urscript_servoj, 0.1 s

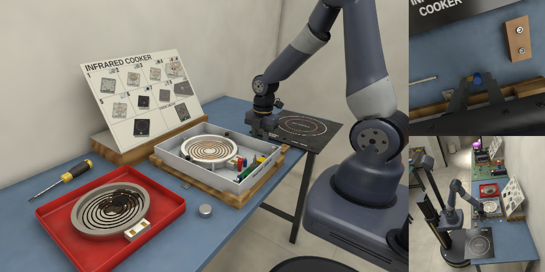R joints 9 30 109 1 41 -99, 409 -51 16, 0 1 -100, -100 -1 0, 30. Torso joints 461. Base. Camera 41 719 466, 57 -69 -45, -77 -63 0
servoj([0.1490, 0.5259, 1.9068, 0.0088, 0.7112, -1.7330])
rq_move(186)
set_torso([0.461])
set_base([0.000, 0.000, 0.0000])

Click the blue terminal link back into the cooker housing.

servoj([0.1492, 0.5442, 1.9123, 0.0090, 0.6860, -1.7333])
set_base([0.000, 0.000, -0.0001])
